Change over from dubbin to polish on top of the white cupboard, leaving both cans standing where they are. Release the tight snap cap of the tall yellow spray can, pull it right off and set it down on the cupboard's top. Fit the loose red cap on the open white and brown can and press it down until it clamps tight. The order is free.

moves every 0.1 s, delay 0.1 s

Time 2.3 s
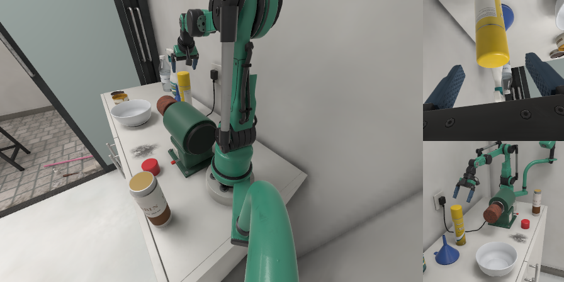C541 R469544411475579556409501458076

R501500501500501501500
R500500500
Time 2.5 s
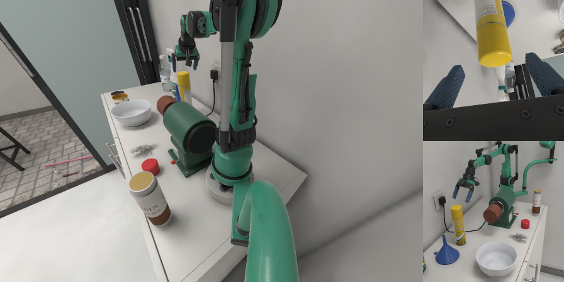C541 R470544411475579557408500460076

hold
R499504502
R497511505
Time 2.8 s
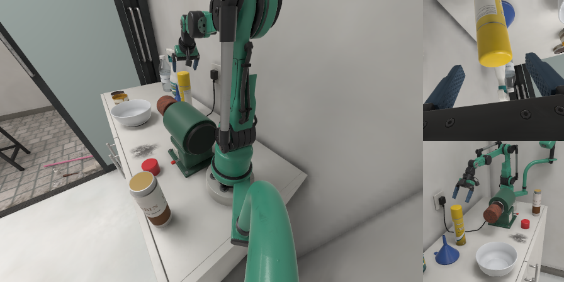C541 R470544411475579557408500460076

R496518509
R494524512
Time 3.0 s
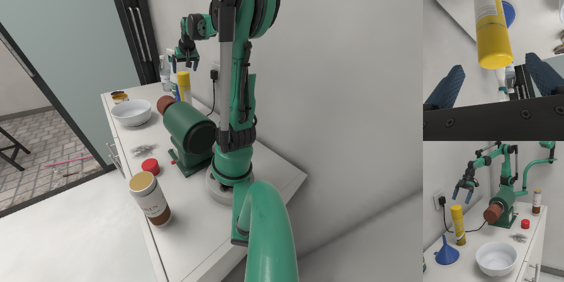C541 R469546412475579557408500460076

R494527514
R494527514
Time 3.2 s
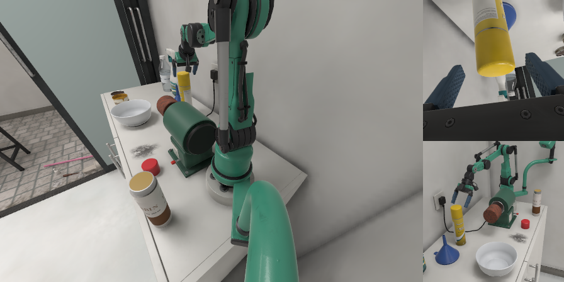C541 R468551415475579557408500460076

R494525512
R495520510
